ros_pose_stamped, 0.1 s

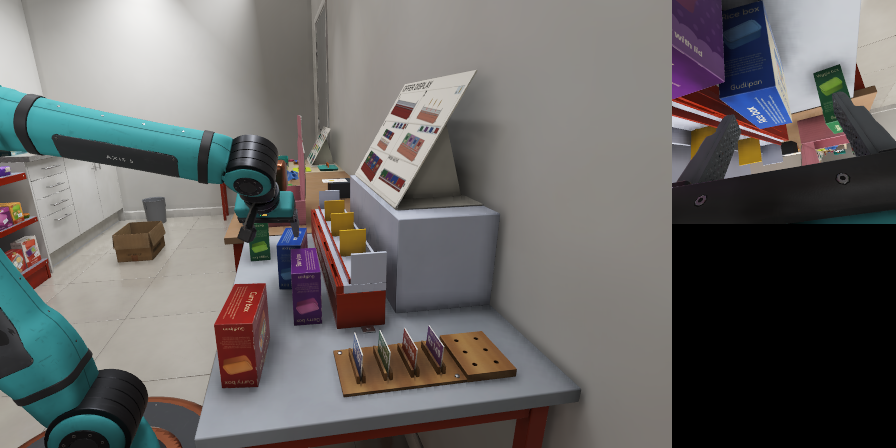R 364 231 143, -3 67 -74, -100 -5 0, 85. Camera 563 -544 399, -8 95 -29, 100 7 -2
pose: {position: {x: 0.3643, y: 0.2314, z: 0.1432}, orientation: {x: -0.675, y: 0.644, z: 0.261, w: 0.249}}
gripper: {position: 0.0851}

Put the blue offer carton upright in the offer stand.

pose: {position: {x: 0.3897, y: 0.2232, z: 0.1367}, orientation: {x: -0.680, y: 0.654, z: 0.239, w: 0.229}}
